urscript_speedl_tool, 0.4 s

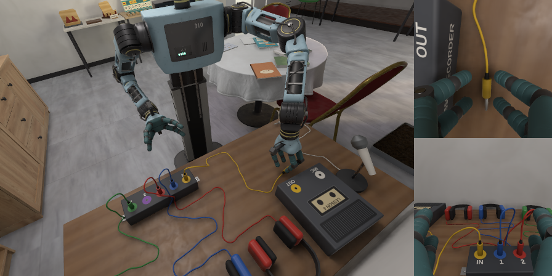R -194 471 510, 50 -3 -87, -87 0 -50, 112, tips 19 -66 131, 19 66 131, -19 66 131, -19 -66 131. L 247 602 459, 6 99 -15, -59 16 79, 25, tips 19 20 131, 19 -21 131, -19 -21 131, -19 21 131. Base. Camera 661, -6 69 72, 100 9 0

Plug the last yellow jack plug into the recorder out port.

speedl(in_tool([0.000, 0.000, 0.000, 0.00, 0.00, 0.00]), a=5) # right
rq_move(0) # right
set_thumb([0.000, 0.000, 0.000]) # right
set_index([0.000, 0.000, 0.000]) # right
set_middle([0.000, 0.000, 0.000]) # right
set_ring([0.000, 0.000, 0.000]) # right
speedl(in_tool([-0.005, 0.013, 0.077, 0.00, 0.00, 0.00]), a=5) # left
rq_move(197) # left
set_thumb([0.000, 0.000, 0.000]) # left
set_index([0.000, 0.000, 0.000]) # left
set_middle([0.000, 0.000, 0.000]) # left
set_ring([0.000, 0.000, 0.000]) # left
set_base([0.000, 0.000, 0.000])
